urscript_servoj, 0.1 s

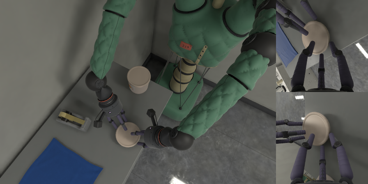R joints 7 54 20 52 19 44 120, 730 -112 47, 22 52 -83, 64 -72 -28, 47. L joints -3 71 2 52 18 47 63, 738 -22 46, 13 -55 -83, -93 22 -29, 47. Torso joints 363. Camera 862 38 824, -35 -20 -91, -50 86 1
servoj([0.1208, 0.9445, 0.3476, 0.9039, 0.3365, 0.7663, 2.1024]) # right
rq_move(138) # right
servoj([-0.0606, 1.2403, 0.0398, 0.9086, 0.3112, 0.8247, 1.0928]) # left
rq_move(138) # left
set_torso([0.363])

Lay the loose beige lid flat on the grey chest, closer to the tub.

servoj([0.1675, 0.8763, 0.3783, 0.9631, 0.3760, 0.7593, 2.0453]) # right
rq_move(144) # right
servoj([-0.1146, 1.2627, 0.0421, 0.8944, 0.3262, 0.8448, 1.0993]) # left
rq_move(144) # left
